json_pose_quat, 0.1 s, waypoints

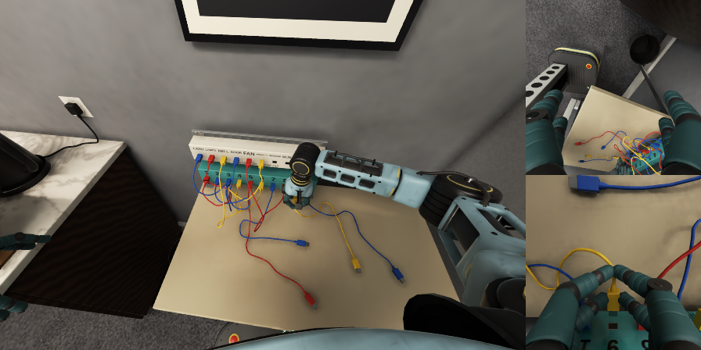R 469 -184 856, 4 -2 -100, 29 96 -1, 0, tips 19 -6 131, 19 6 132, -19 13 130, -19 -13 130. L 303 439 1021, 5 -26 -96, 99 16 1, 112, tips 19 66 131, 19 -66 131, -19 -66 131, -19 66 131. Base. Camera 128 -12 1446, 62 -11 -77, -17 -99 0
{"right": {"position": [0.469, -0.184, 0.856], "rotation": [0.019, 0.146, 0.989, -0.006], "gripper": 0.000, "thumb": [0.019, -0.006, 0.131], "index": [0.019, 0.006, 0.132], "middle": [-0.019, 0.013, 0.130], "ring": [-0.019, -0.013, 0.130]}, "left": {"position": [0.303, 0.439, 1.021], "rotation": [0.104, 0.641, 0.756, -0.085], "gripper": 0.112, "thumb": [0.019, 0.066, 0.131], "index": [0.019, -0.066, 0.131], "middle": [-0.019, -0.066, 0.131], "ring": [-0.019, 0.066, 0.131]}, "base": [0.000, 0.000, 0.000]}

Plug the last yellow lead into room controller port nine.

{"right": {"position": [0.469, -0.184, 0.857], "rotation": [0.022, 0.139, 0.990, -0.006], "thumb": [0.019, 0.022, 0.112], "index": [0.019, -0.034, 0.099], "middle": [-0.019, -0.024, 0.104], "ring": [-0.019, 0.023, 0.105]}}
